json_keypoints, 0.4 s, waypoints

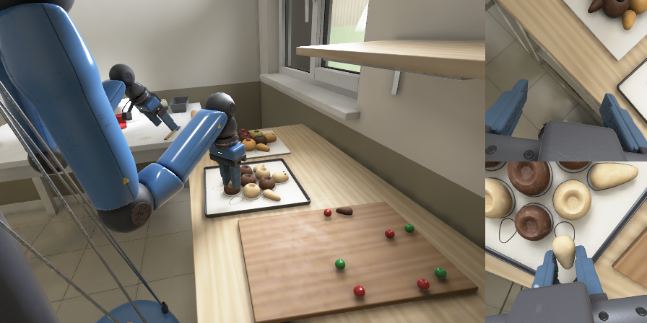R 429 -137 75, 8 1 -100, 13 -99 0, 25. L 438 251 173, 52 5 -85, 10 -100 0, 94. Base. Camera 12 -675 459, 59 68 -43, 74 -67 -6
{"right": {"points": [419.5, -138.6, 194.1, 426.5, -114.6, 74.6, 432.5, -159.3, 74.5]}, "left": {"points": [375.6, 245.4, 275.4, 443.6, 194.6, 173.1, 432.5, 308.1, 173.0]}, "base": [0.0, 0.0, 0.000]}

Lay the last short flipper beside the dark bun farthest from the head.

{"right": {"points": [429.1, -136.6, 156.4, 427.5, -114.5, 36.4, 433.4, -158.8, 36.5]}, "left": {"points": [375.7, 245.5, 275.2, 443.7, 194.8, 173.0, 432.6, 308.3, 172.9]}, "base": [0.0, -0.1, 0.000]}
